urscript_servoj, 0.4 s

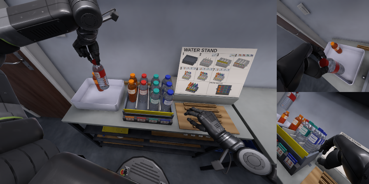R joints 56 76 -90 135 -56 -23 118, 386 -132 151, 52 48 -71, 52 48 71, 16, tips 15 31 124, 24 62 126, 6 62 126, -10 40 66, -21 39 60. L joints 134 58 -107 114 81 -115 110, 416 353 358, 1 1 -100, -39 -92 -1, 22, tips 15 -29 124, 24 -66 125, 5 -66 125, -10 -42 56, -22 -42 51. Torso joints 278. Base. Head 19 45. Camera 94 27 587, 63 23 -74, 32 -95 -2
servoj([0.9765, 1.3310, -1.5671, 2.3613, -0.9713, -0.4028, 2.0602]) # right
rq_move(213) # right
set_thumb([0.015, 0.031, 0.124]) # right
set_index([0.024, 0.062, 0.126]) # right
set_middle([0.006, 0.062, 0.126]) # right
set_ring([-0.010, 0.040, 0.066]) # right
set_little([-0.021, 0.039, 0.060]) # right
servoj([2.3446, 1.0166, -1.8655, 1.9820, 1.4211, -2.0147, 1.9237]) # left
rq_move(197) # left
set_thumb([0.015, -0.029, 0.124]) # left
set_index([0.024, -0.066, 0.125]) # left
set_middle([0.005, -0.066, 0.125]) # left
set_ring([-0.010, -0.042, 0.056]) # left
set_little([-0.022, -0.042, 0.051]) # left
set_torso([0.278])
set_base([0.000, 0.000, 0.0000])
set_head([0.3261, 0.7831])

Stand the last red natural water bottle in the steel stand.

servoj([0.9750, 1.3309, -1.5668, 2.3607, -0.9734, -0.4028, 2.0619]) # right
set_little([-0.021, 0.040, 0.060]) # right
servoj([2.4969, 0.6582, -2.0942, 1.9718, 1.8199, -1.9245, 2.4501]) # left
rq_move(237) # left
set_thumb([0.016, -0.056, 0.113]) # left
set_index([0.022, -0.052, 0.121]) # left
set_middle([0.005, -0.052, 0.119]) # left
set_ring([-0.011, -0.042, 0.056]) # left
set_little([-0.021, -0.042, 0.051]) # left
set_base([0.000, 0.000, 0.0003])
